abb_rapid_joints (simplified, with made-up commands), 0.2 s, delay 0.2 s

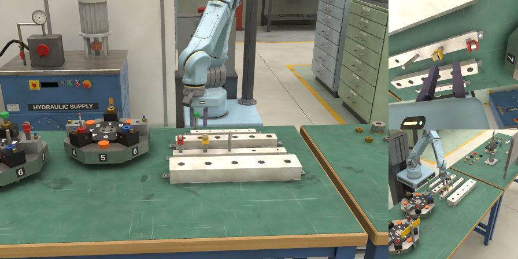R joints -19 26 -40 111 15 48 135, 531 -90 124, 16 -2 -99, -7 -100 1, 29. Torso joints 483. Base. Camera 1800 -152 655, -91 5 -40, 5 100 0
MoveAbsJ [-19.1,26.3,-39.6,111.3,14.7,48.5,135.3], v10, fine, tool0;
g_MoveTo 28.9;
Set_torso [483.2];
Set_base [0.0,0.0,0.0];

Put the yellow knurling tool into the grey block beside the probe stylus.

MoveAbsJ [-20.9,26.6,-38.3,112.0,16.5,45.4,135.5], v40, fine, tool0;
Set_base [0.0,-0.1,0.0];
